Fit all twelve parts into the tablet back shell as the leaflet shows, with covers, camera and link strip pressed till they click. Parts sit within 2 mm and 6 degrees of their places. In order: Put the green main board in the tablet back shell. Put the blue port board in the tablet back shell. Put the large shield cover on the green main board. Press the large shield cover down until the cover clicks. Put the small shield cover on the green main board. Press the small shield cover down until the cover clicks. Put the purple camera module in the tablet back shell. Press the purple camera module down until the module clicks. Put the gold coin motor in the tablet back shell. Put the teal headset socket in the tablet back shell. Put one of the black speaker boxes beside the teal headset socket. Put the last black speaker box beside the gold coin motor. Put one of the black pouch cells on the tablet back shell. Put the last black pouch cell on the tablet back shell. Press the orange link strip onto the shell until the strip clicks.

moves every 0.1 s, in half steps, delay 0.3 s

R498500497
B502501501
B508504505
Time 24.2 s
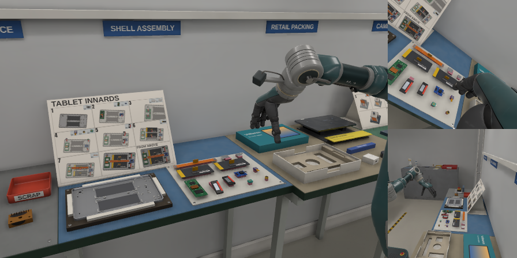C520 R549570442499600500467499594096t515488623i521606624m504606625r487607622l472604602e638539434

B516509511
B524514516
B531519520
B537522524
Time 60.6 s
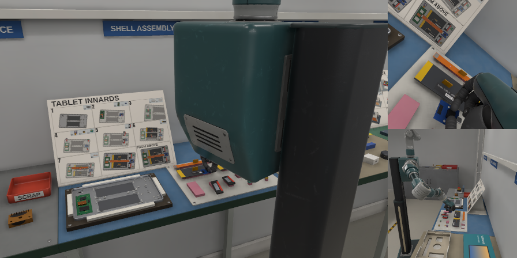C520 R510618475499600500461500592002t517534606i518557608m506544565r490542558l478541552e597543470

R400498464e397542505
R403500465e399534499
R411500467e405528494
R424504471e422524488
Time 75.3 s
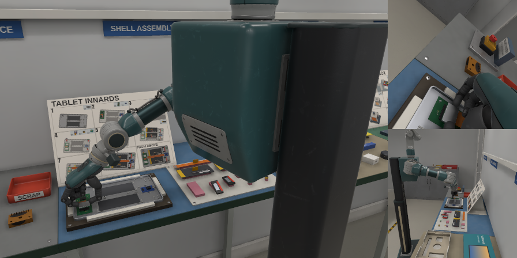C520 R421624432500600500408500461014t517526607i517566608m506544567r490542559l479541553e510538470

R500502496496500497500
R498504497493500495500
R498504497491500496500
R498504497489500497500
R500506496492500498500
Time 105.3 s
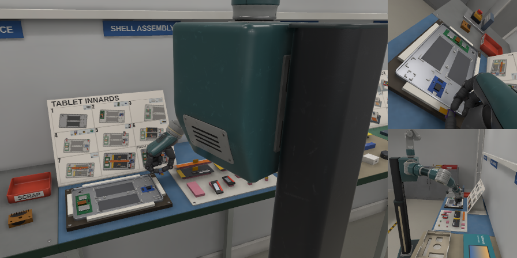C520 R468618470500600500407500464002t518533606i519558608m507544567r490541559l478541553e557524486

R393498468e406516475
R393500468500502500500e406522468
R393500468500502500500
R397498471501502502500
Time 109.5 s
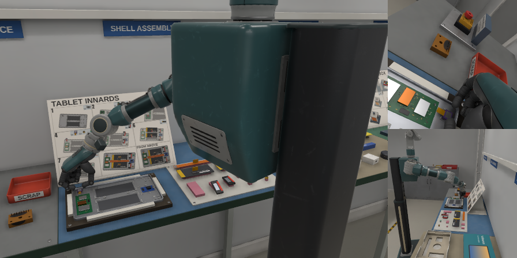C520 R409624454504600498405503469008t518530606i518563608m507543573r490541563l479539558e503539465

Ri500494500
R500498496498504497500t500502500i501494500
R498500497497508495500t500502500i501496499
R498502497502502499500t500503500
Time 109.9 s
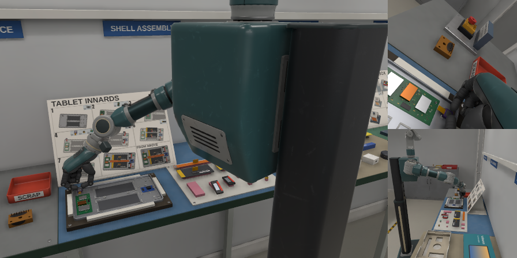C520 R409624455499600501408499462000t518535607i519557608m507543574r490540566l479539559e505540466

R503506496504494503500t500503500
R503510498t500504500
R502512499t500505500
R501512497t500502499i500498499
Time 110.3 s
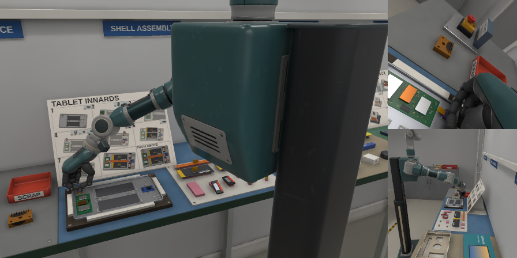C520 R409624454500600500407500464000t518537607i520551608m507543574r490540566l479539559e505540466

R501518497t501507496i501493496m500500498r500500498l500500499
R501524497t502512492i502488492m500500497r500500497l500500497
R502528499t502514491i503486491m500500497r500500497l501500497
R502530499t502514492i503487492m500500497r500500497
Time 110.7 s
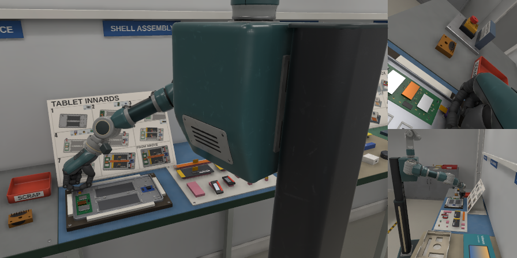C520 R409625454499600501408499462000t517540606i520551607m507543574r490540566l479539559e505542465

R504536500m500500497r500500497l501501498
R504538500m500500497l500500498
R504542500m500500497r500500497l500500498
Ri502488494m500500497l500500498
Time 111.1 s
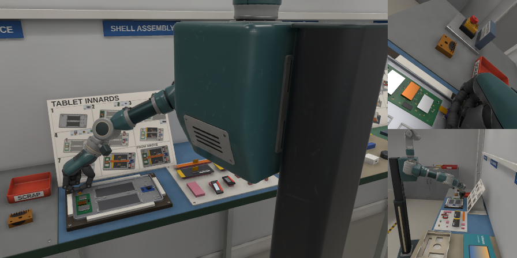C520 R409626454498600501408499462000t518539604i520550605m507543570r490540562l479539556e504544464

Rm500500497r500501497l500501498
R504534500t502515494m500500497l500501498
R506526499i502488494m500501498
R506514499r500501499l500501499e502494503
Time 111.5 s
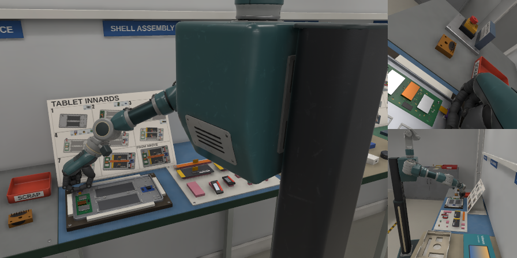C520 R409626454498600501408498462000t518539604i520550605m507544566r490540559l479540554e504545463

R506500499l500501499e504486507
R506488499m500501499r500501499e503482510
R503476498t502515492r499501499e503480510
R503472496t502515491r499502499e505480509
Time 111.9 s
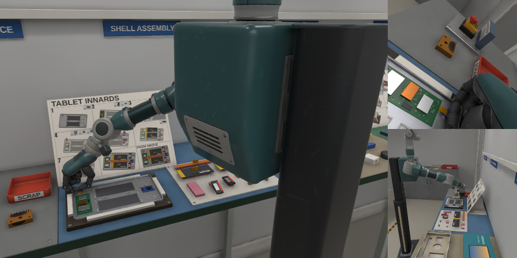C520 R409626454498600501408499462000t518539605i520550606m507544563r490541557l478541552e504543464

R503478496i503487491e503486505
Re503496501
hold
R500500496
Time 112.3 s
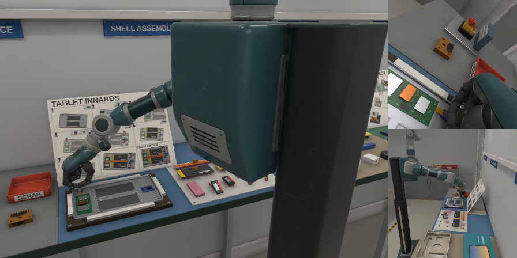C520 R409622454499600501408500462000t517540606i520550607m507545562r490543556l478542551e505539466

R501498497
R506496499500502500500t502512493i502491493m500500502r500499501l500499501
R513490499500504500500t501501498i500502497m499499505r501498503
R531490503500508500500t500491501i499512500m499499507r500498508l501497505
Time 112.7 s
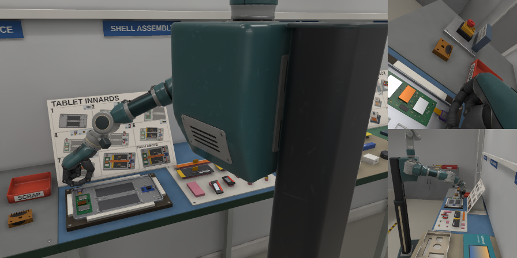C520 R409621454499600501408500462000t517540606i519550607m507545562r490543556l478542551e505538467

R550492507500514500500t500488501i498514502m500499508r500499505l501499505
R569498509500522500500l501499504e544454537
R584500510500526500500t500496500i499505501m500499504r500500502e559460540
R597500510497528499500i500501500m500500502l500500502e581480542
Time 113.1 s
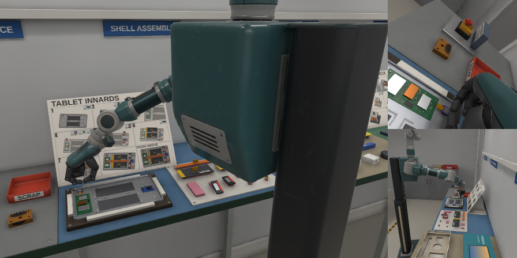C520 R414620455499600501406500466000t518536606i519557606m506544569r490541561l478539554e508535470

R603500509496530497500r500500502l500500502e598506539
R604500510499532498500r500500502e613524533
R605502512499534498500l501500501
R605500512499534498500r500499501
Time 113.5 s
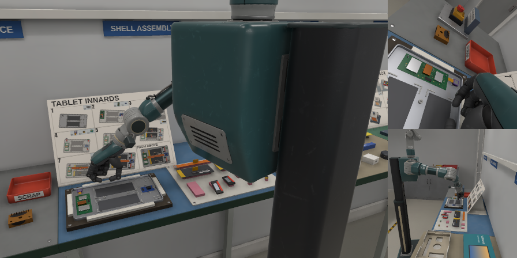C520 R433619458499600500401499485010t517529606i518565608m506543574r490541564l478539558e521527479

R606500514499534498500t500501500i500499499l500500501
R606500514499534498500
R608500513499532498500i500499500e609510490
R608500513499532498500e606500484
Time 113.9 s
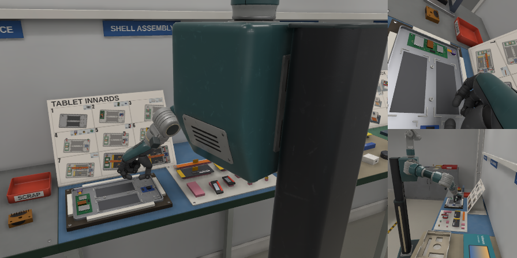C520 R456619462500600500401500510010t517529606i518565608m507544574r490540566l479539559e547533484

R606502514499534498500e605498478
R606502514499534498500e601494471
R606500514499532498500
R606500514501532497500
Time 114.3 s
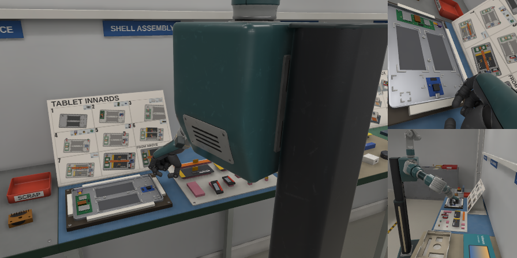C520 R479619465500600499406500535008t518530606i518564608m507544574r490540566l478539560e572536482

R608500513499534498500
R608500513499534498500
R606500514499532498500
R606500514498532497500
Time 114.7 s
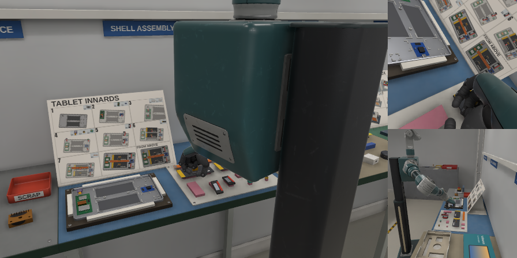C520 R503619469500600498418501557008t518530606i518564608m507544574r490540566l478539560e593534475

R607500516498534497500
R607500516501534497500
R608500513501534497500
R605498512499532498500
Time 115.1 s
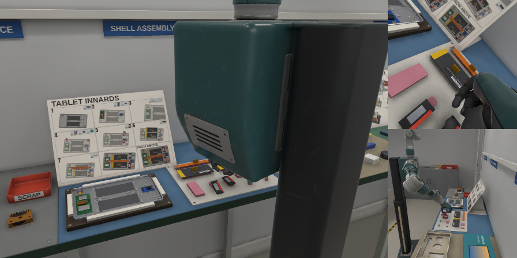C520 R526619472501600497434503575008t518530606i518564608m507544574r490540566l478539560e611527464

R598498512499530498500
R585502512501526497500e531470457
R569506509501522497500
R550508507499516498500
